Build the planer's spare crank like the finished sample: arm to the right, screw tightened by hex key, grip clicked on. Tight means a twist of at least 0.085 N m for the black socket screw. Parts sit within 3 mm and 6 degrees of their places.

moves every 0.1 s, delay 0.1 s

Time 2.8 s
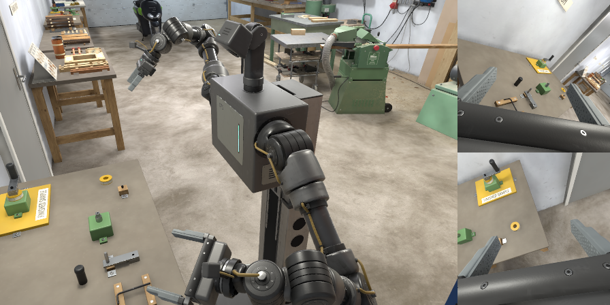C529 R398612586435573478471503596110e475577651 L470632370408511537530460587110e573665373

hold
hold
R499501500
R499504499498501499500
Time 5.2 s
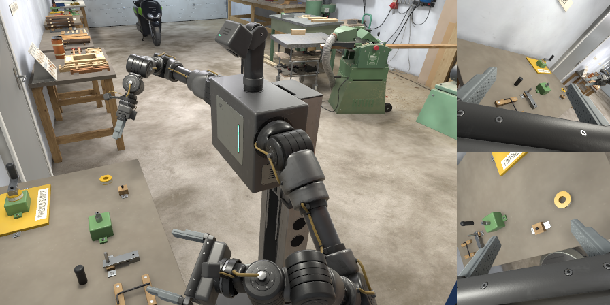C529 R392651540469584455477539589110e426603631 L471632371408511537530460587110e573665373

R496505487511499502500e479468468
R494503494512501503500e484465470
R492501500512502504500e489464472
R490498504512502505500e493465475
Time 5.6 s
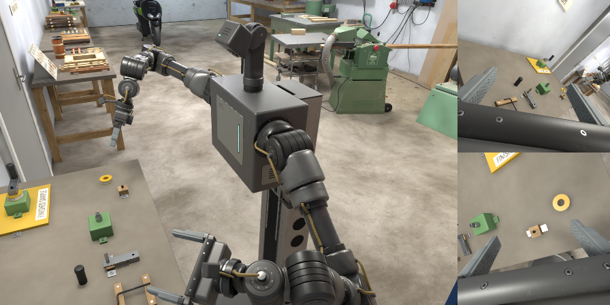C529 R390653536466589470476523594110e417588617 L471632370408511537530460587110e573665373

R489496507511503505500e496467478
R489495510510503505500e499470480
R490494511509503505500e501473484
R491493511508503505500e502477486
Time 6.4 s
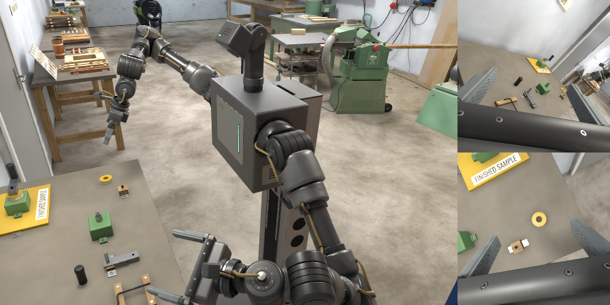C529 R383649542454588491481501598110e417570606 L471632370408510537530460587110e573665372

hold
hold
hold
R499507500500501501460
R498517500
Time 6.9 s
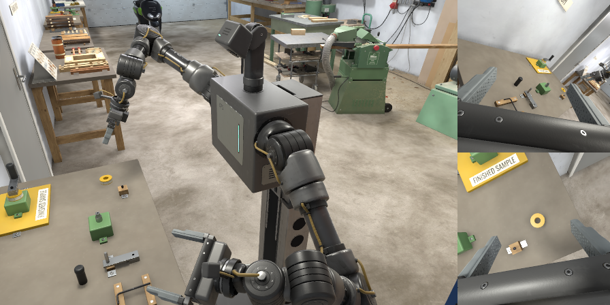C529 R383649542454588491481500598110e417570606 L471632371408510537530460587110e573665372

R495533499500500501500
R492545499500500501500
R490555499499500502500e483532492
R490556498499500502500e484535493
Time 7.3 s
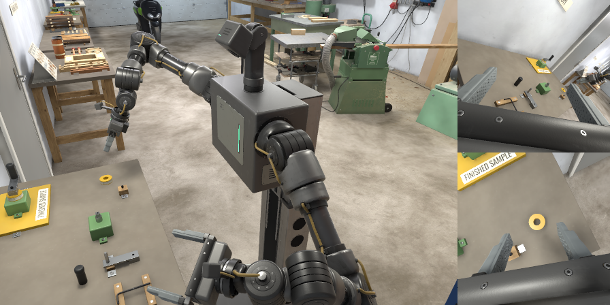C529 R381662542453588492482500598070e413577604 L471632370408511537530460587110e573665372

R491556498499500502500e485545497
R491552498e487547497
R492542499500500501500
R493528500
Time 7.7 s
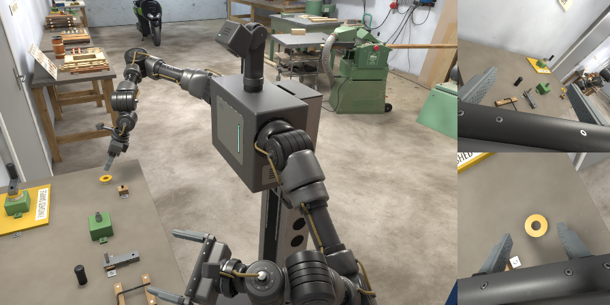C529 R377683541451587491482500598070e407592601 L471632370408511537530461587110e573665372

R496513500
hold
hold
hold
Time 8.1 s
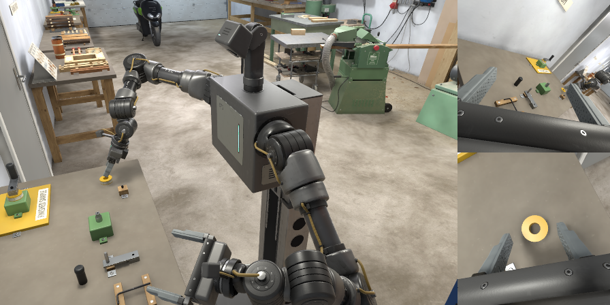C529 R375688541451587491482500598070e406598601 L471632371408511537530460587110e573665373

hold
R498506499500500500493
R497512499
R495520499
R494524499
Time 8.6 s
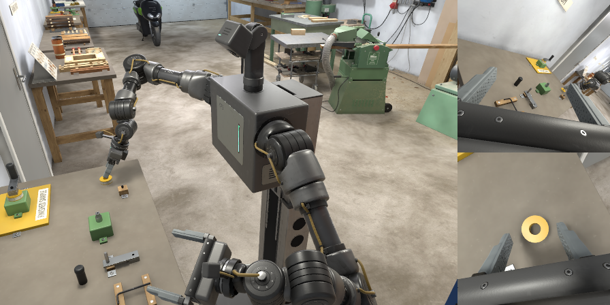C529 R375691541451587491482500598063e405601600 L471632370408510537530460587110e573665373

R494524499
R495518499
R497510499
hold
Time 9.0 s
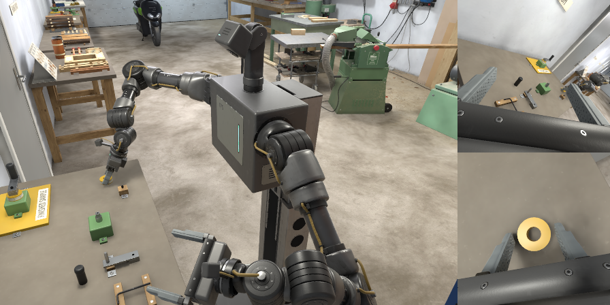C529 R373699540451587491482499598063e404605600 L471632371408511537530460587110e573665373

hold
R500500501499499500478
R500500501
hold
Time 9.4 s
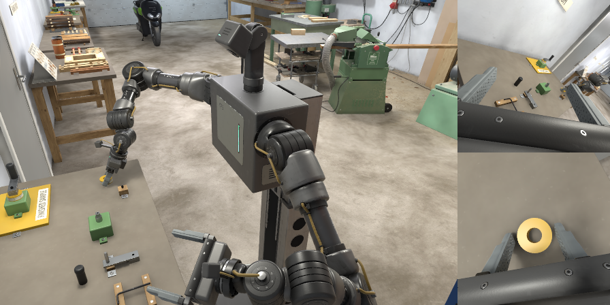C529 R372700540451587491481500598063e405606600 L471632370408510537530460587110e573665373

hold
hold
hold
R500500500500500500492
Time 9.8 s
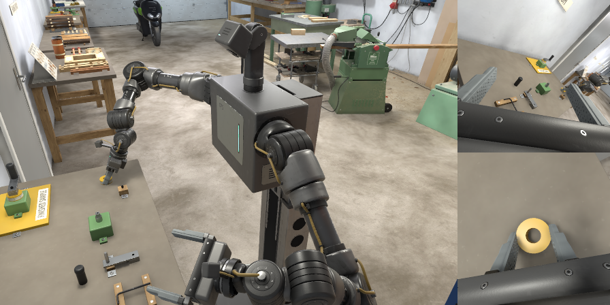C529 R372700540451587490481500598046e405606601 L471632371408511537530460587110e573665373

hold
hold
R501492500500500500504 L495504505499499498460
R501482498e499486497 L488509510498497495460
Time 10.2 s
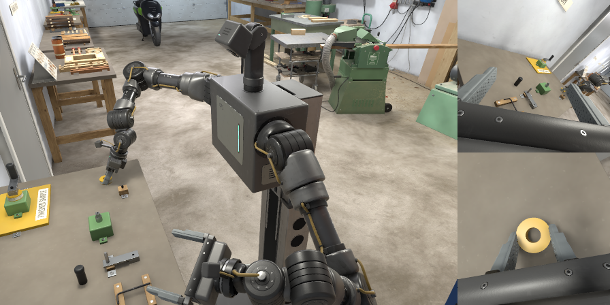C529 R372699540451587490481500598045e405606601 L470632371408511536529460587110e572665372

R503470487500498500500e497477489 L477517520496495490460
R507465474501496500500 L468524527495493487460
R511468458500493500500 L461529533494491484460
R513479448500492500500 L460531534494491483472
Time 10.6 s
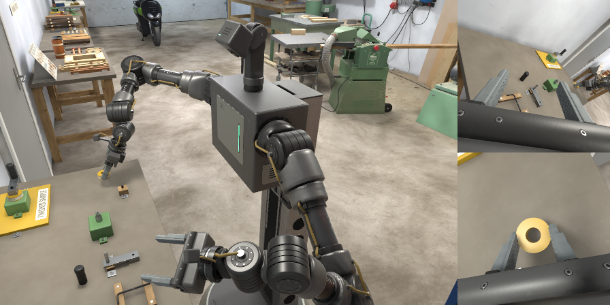C529 R374689534451586488477500597045e404599597 L461639379408525529518462591069e569664370

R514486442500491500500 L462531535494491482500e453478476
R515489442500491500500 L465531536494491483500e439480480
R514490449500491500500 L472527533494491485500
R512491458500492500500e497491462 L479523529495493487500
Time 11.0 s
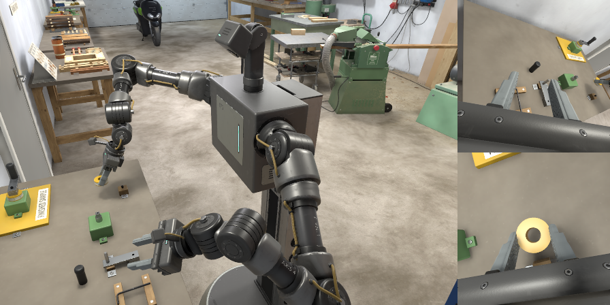C529 R380683512453586483466500594045e400594579 L446651392413547516499467594048e552657362

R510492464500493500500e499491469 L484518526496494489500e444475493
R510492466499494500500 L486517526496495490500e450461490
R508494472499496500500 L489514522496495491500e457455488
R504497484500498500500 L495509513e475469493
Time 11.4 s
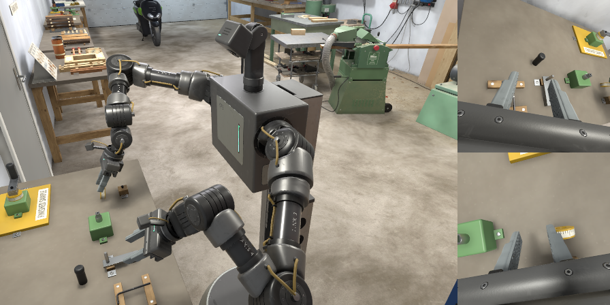C529 R384680497455586478458500591039e399590563 L439659403421561504486474596048e526643357

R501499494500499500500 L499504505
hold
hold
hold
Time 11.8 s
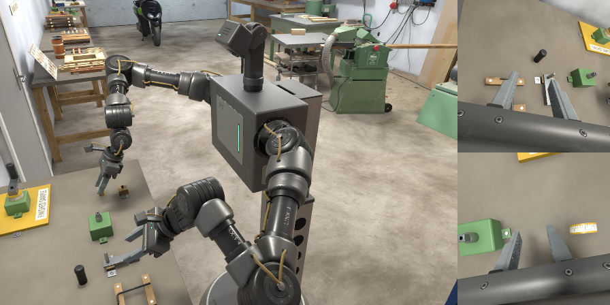C529 R385679495455586478457500590039e399590562 L439660404422562503484475596048e524640357

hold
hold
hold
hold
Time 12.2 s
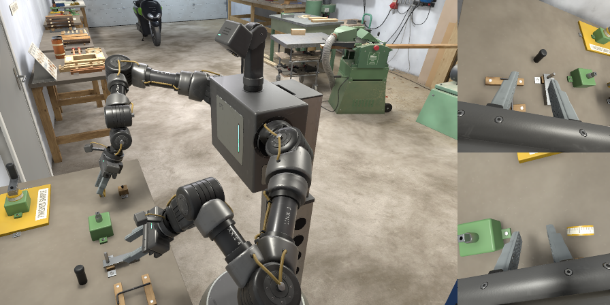C529 R384680495455586478457500590039e399590562 L439660404422562503484475596048e524640357

R499500503501501497530 L499503506499499498500e489487498
R497501506503501494500 L497507512499498496500e478473498
R495502508504502491500 L494511519498497494500e463456500
R495502510504502489500 L494514523497496492500e450445506
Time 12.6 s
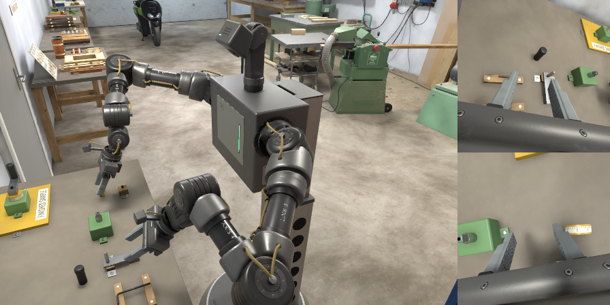C529 R384680497459589480458500591065e399590563 L438662407424565502482476595048e520635356

R495502510504502488500 L494515524497495491500e442438515
R495501512505502487500 L494518528496494489500e431431529
R495502513506502485500 L493521531495493487500e422431548
R494502514506503484500 L492524535494493485500e420439563
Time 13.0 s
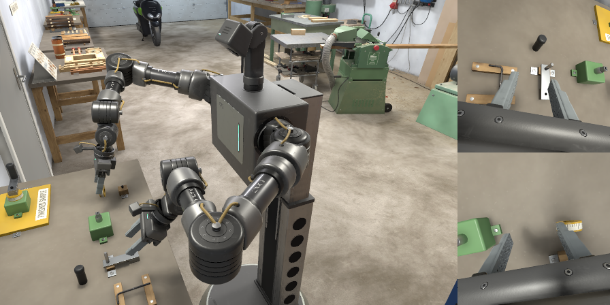C529 R382680501473596487460501592069e399589565 L435668417432573494473483595048e499613361

R493504516506503482500 L492528539494492484500e425450577
R492499516507503482500 L490527536495492485500e441461575
R493501516507503482500 L491533529496493488500e456481564
R494501515507504482500 L492533518497495491500e472494544
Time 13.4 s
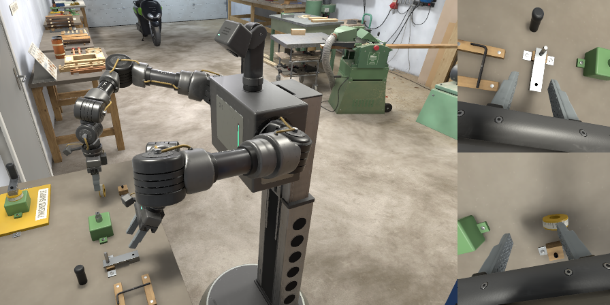C529 R379681508499600498465502594069e399590562 L431680432450584481460497592048e467591393

R494501514508504482500 L494527507e485499526
R494501515508503481500 L496517501e494499511
R494501515508503481500e504505457 Le498499504
R494503512506503485500e504508460
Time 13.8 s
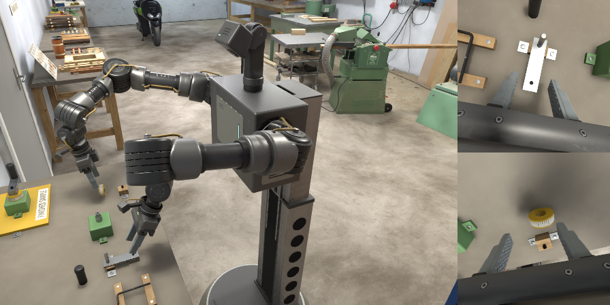C529 R376682514525597507469501595069e400592551 L429688434454586479458500591048e463591400

R496508507504502491500e503511471
R499511504e501511486
R500508502
R499502501500500500500
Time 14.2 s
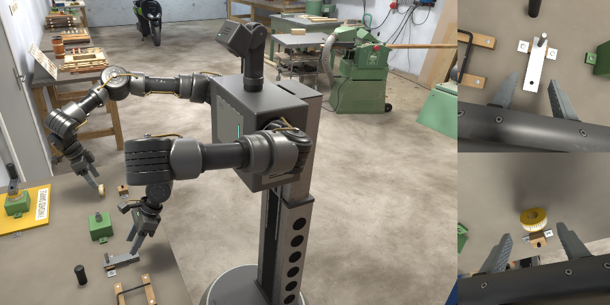C529 R375685516533594510471500596069e401595543 L429688434454586479458500591048e463591400

hold
hold
R502507500500500500494
R503515501
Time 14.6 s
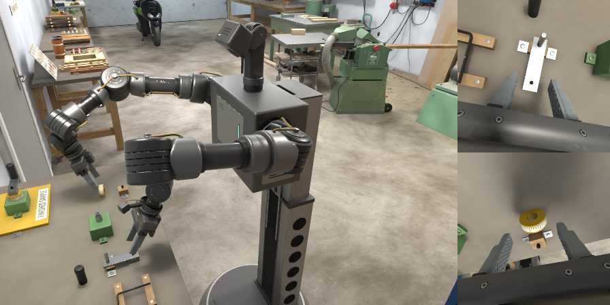C529 R375685516533594510471500596069e401596543 L429687434454586479459500591048e463591400

R504523502
R504525502
R504524501
R504520500
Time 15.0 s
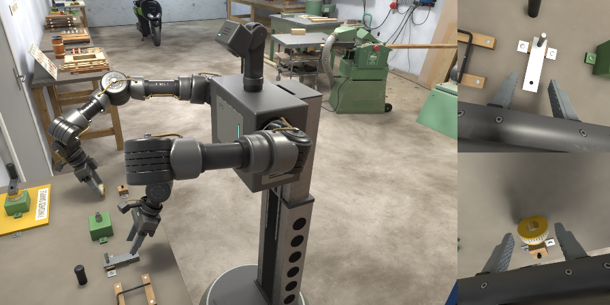C529 R377695516533594510471500596063e400602544 L429688434454586479459500591048e463591400

R503512500
hold
L500500500
R500500500500500500472
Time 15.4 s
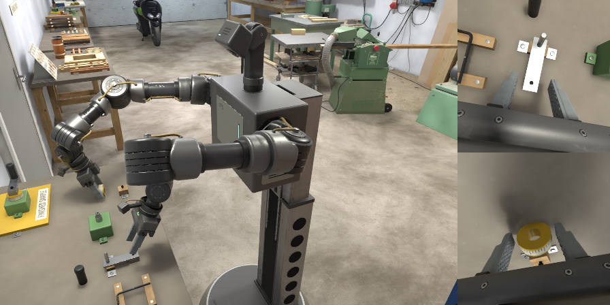C529 R377698516533594510471500596063e399604544 L429688434454586479459500591048e463591400

hold
R500500500
hold
hold
hold
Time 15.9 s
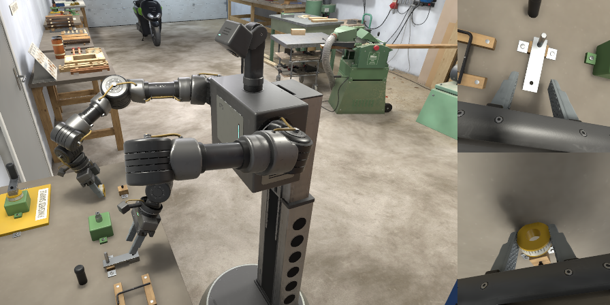C529 R377698516533594510471500596045e399604544 L429688434454586479459500591048e463591400

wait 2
R500492500 L499506499500500500492
R500483499 L498513499
R502472494497498504500 L497522498500501500500
R504468488494496508500 L496525498
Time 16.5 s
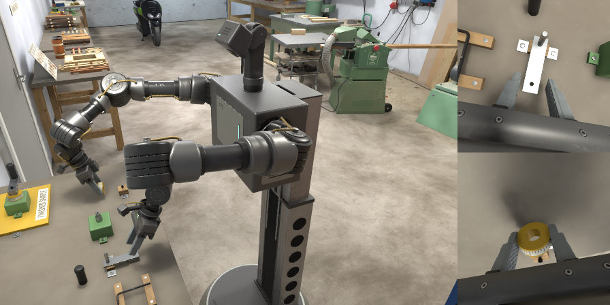C529 R377693516531595509471501596045e399600546 L428692434454586479459500591040e462595400

R505475483491495513500 L496524498
R505486480490494515500 L497518499
R505494478489494516500 L498511500
R505495476488494516500
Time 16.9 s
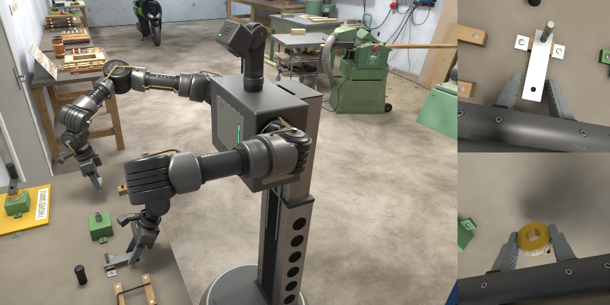C529 R379686508513599499463506593045e399593559 L427700433454586479459500591040e462602399

R506496476488494516500
R506495476488494516500 L500499500500500500460
R506495477488494516500e501497515
R506494477488494516500
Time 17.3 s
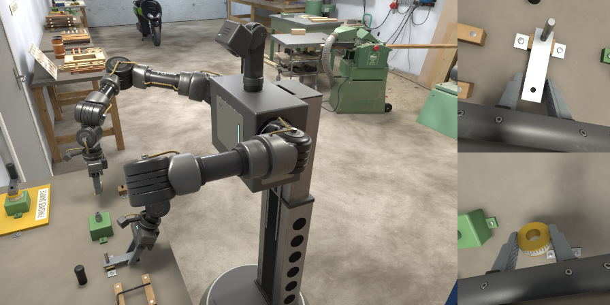C529 R381684499492598483454511588045e399592566 L427700433454586479459500591028e462603399

R507494477488494517500
R507494476488494517500
R507494476488493516500
R506494476489493516500
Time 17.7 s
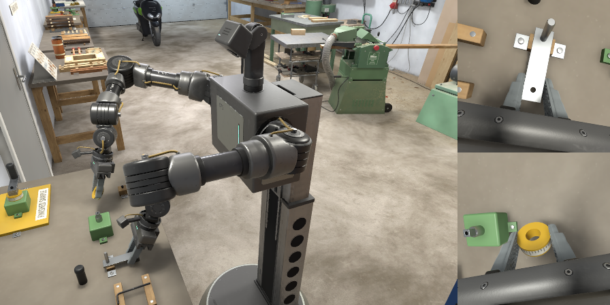C529 R384682490473590467444513581045e399593569 L427700433454586479459500591028e462603399

R506493477489494516500
R507493477488494516500
R508493477488494516500
R508493477488494517500
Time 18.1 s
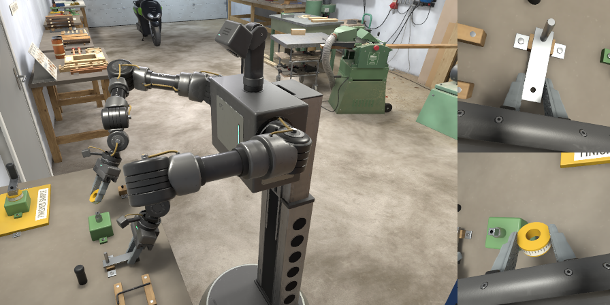C529 R386679482460579453435512575045e398596569 L427700433454586479459500591028e462603399

R508492477488494517500e499522503
R508492477488493517500e499526506
R509491477488493516500e500534510
R509492477488493516500e502542511
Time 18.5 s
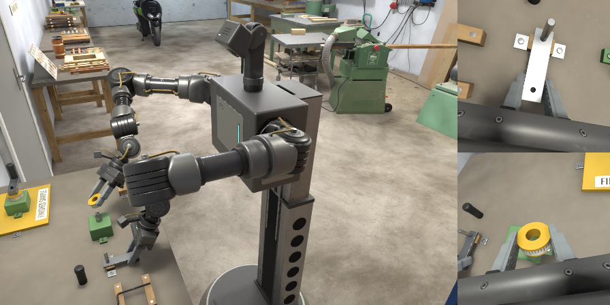C529 R390676472449558437426508567045e398608571 L427700433454586479459500591028e462603399

R510491477488494516500e503550511 L500500500
R508492479489494516500e507560509
R505500485491496513500e510561507
R502507492494498508500e510548504
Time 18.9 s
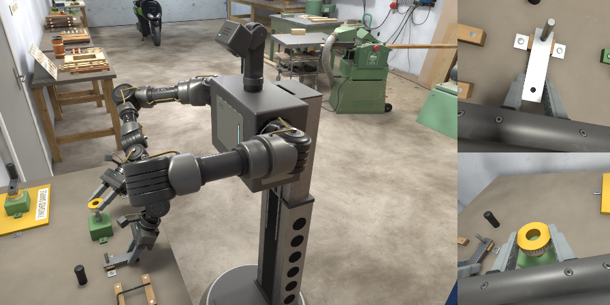C529 R393674465445540427421502561045e398622573 L427700433454586479459500591028e462603399

R501508496497499504500e506527500
Re502509499
hold
hold
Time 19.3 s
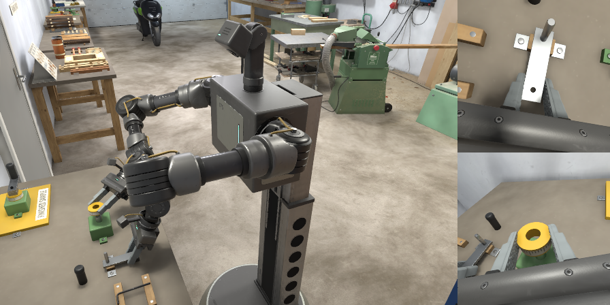C529 R393676463443535425420500560045e401634574 L427700433454586479459500591028e462603399

R500500500
R500501500
R500504501
R500505501
R500505501
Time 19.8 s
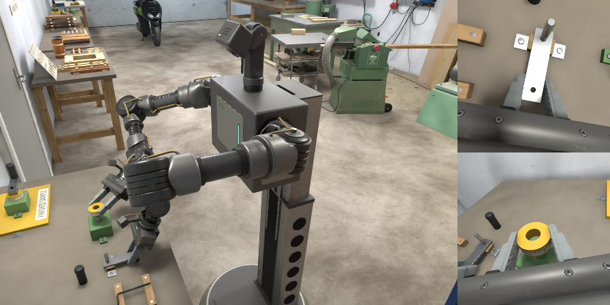C529 R393677464444535425420500560045e401634574 L427700433454586479459500591028e462603399

R500503500
R501503500
R501503500
R500504500
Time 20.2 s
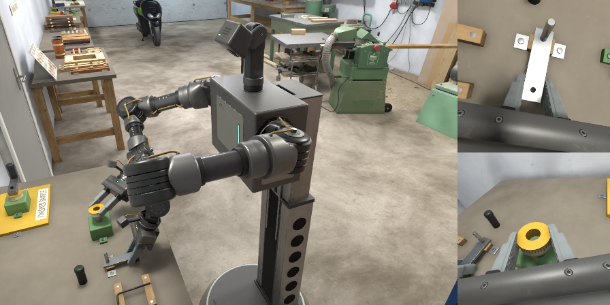C529 R393679464444535425420500560045e402636574 L427700433454586479459500591028e462603399

R500505500
R500505500
R500505500
R500505500
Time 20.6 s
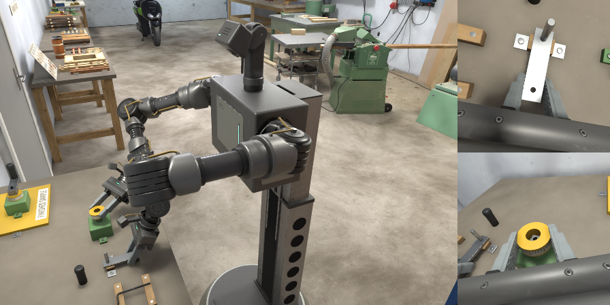C529 R393681464444535425420500560045e402638574 L427700433454586479459500591028e462603399

R501505500
R501504500
R500503500
R500503500
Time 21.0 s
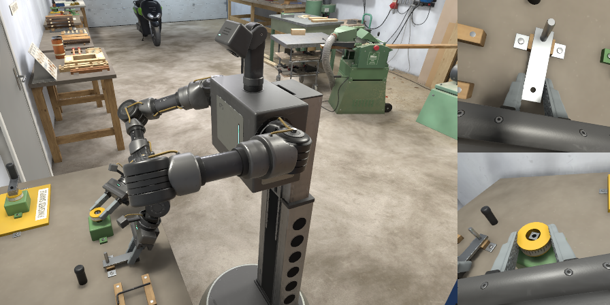C529 R393682464444534425420500560045e402639573 L427700433454586479459500591028e462603399

hold
hold
R500500500
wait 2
R501502500
R501504500
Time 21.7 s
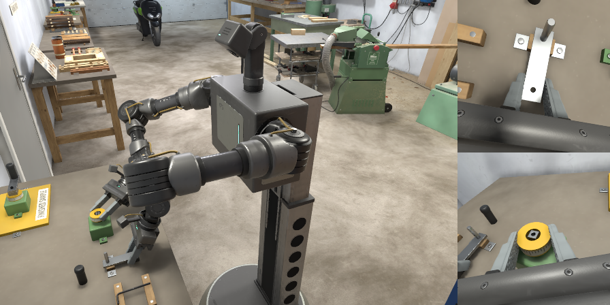C529 R393683464444535425420500560045e403639573 L427700433454586479459500591028e462603399

R500506500
R500507500
R501508500
R501507500
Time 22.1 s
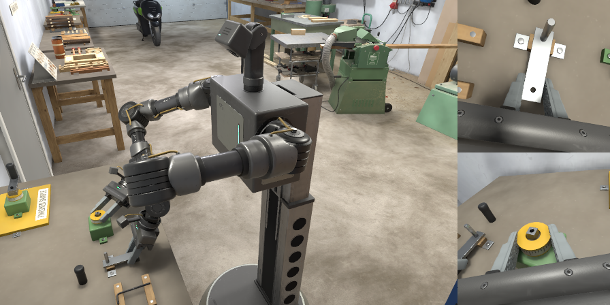C529 R393686464444535425420500560045e403642573 L427700433454586479459500591028e462603399

hold
hold
R500501500500499500521
hold
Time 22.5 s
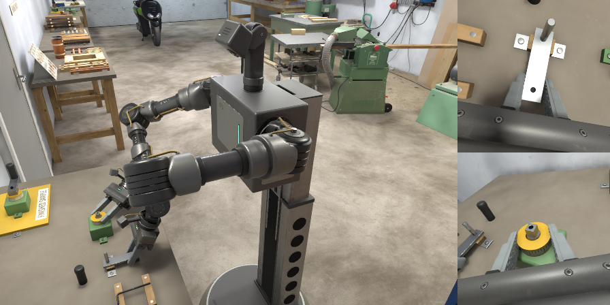C529 R393687464444534425420500560045e404642573 L427700433454586479459500591028e462603399

hold
hold
hold
hold
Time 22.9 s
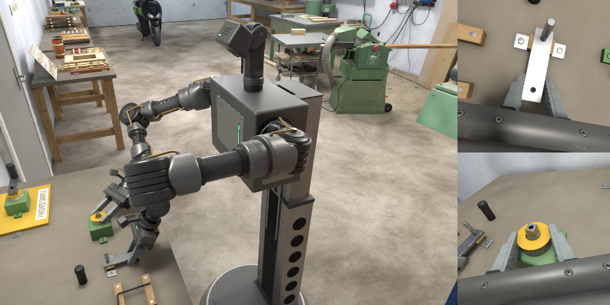C529 R393687464444534424420500560046e404642573 L427700433454586479459500591028e462603399

hold
hold
R500498500 L500499500
R501492501 L500492500
R503483504 L500482500500501500500
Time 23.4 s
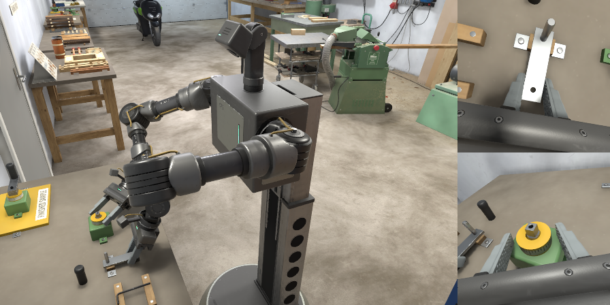C529 R393686464444534424420500560066e403642573 L427700433454586479459500591028e462602399

R505471509503498501500e492471511 L498466502500503501500e504469499
R507463514506495501460e489452516 L496454506500506501500
R506469518509490501460 L491453510500511500500
R505483521512487501463 L487461514500516500500
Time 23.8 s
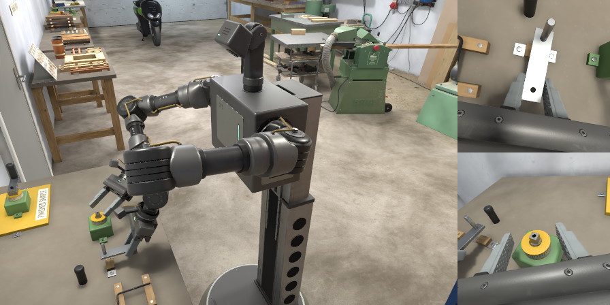C529 R395675467447537424417497556053e400627579 L426687434453586482464500593028e465589397

R503497521515486501500 L484474515500520500500
R501502520516486501500 L482483516500521501500
R501505519516486501500 L483488516500521501500
R502505520516486501500 L484490516500520501500
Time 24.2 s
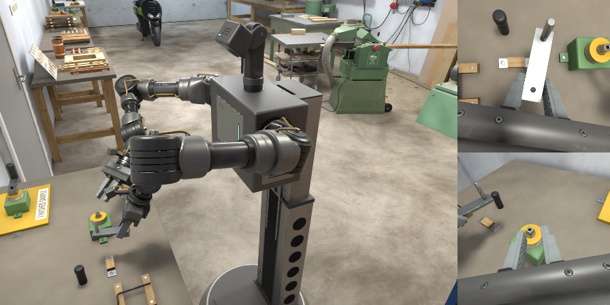C529 R396673475460551423409486538023e400611585 L419677440450586495490500599028e469587392

R502504521515485501500 L485490517500520500500
R502504521515485501500 L484490517500521500500
R501504521515486501500e503473502 L484491516500521501500
R502504521516486501500e503472500 L484493516500521501500
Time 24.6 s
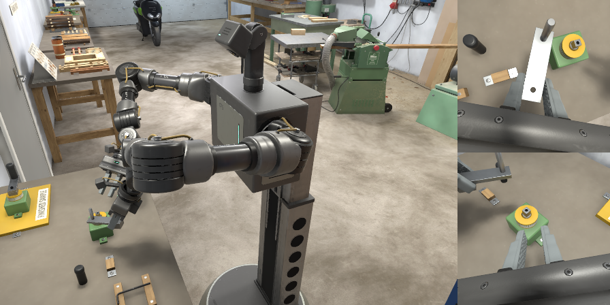C529 R397675483474565428404479516023e401600589 L413674447451587508517500599028e470588390

R502503520515485502500e503476498 L485494516500521501500
R502504521515485502500e503484500 L486494516500521500500
R501504522515486501500e502490500 L485495517500521501500
R501504522515486501500 L486496517501520501500
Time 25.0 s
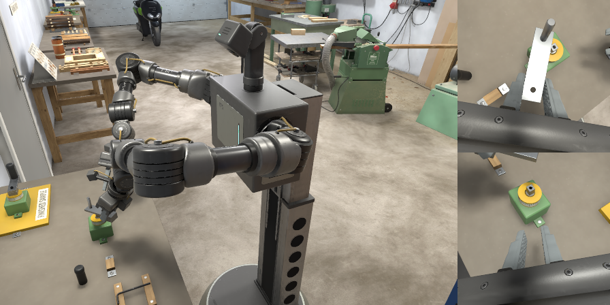C529 R397677491485578439403475493023e402593589 L407672453455587522544500590028e470589390

R501503522515486501500 L485497516501520501500
R501503522515485501500 L486497515500521500500
R500502521515486501500 L486498515500521500500
R500503522515486502500e501487489 L487499516500521500500
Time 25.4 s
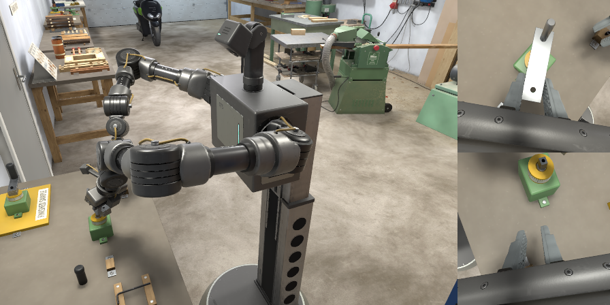C529 R397678499494588453407478470023e403587587 L401671459463587533567500574028e467591393

R501503523515486502500e500493489 L486500516500520501500e489500518
R500503523515486502500e499494489 L486500515500520501500
R500502522515485501500 L486503515500520501500
R500502522515485501500 L488509513500518500500
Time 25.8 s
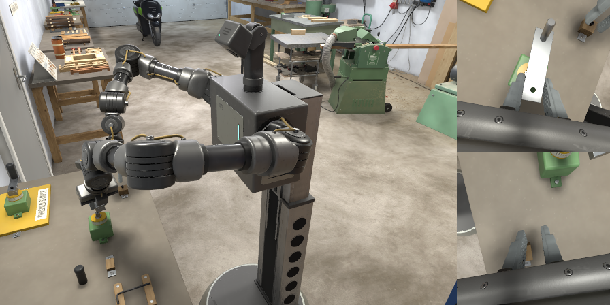C529 R397679507498595468414482452023e403585584 L396671464472586541583500556028e464591399

R500502522515486501500 L492515509501512500500
R500503522515486502500e499493482 L496517504
R500511521515487502500e496503483 L500512501
R500519519513488502500e495509482 L501505500500500501500
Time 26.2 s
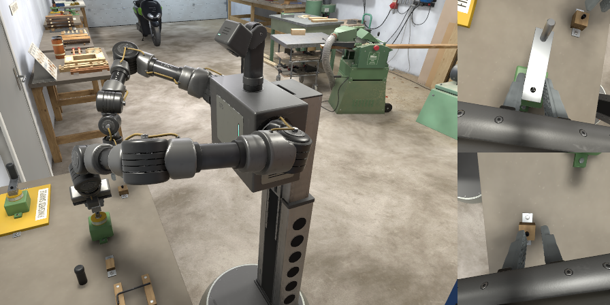C529 R397680517501599490427494432023e402582577 L393677468480586546591500541028e459596406

R500523512508492501500e495512485
R500521506e496513491
R500513502e497510497
hold
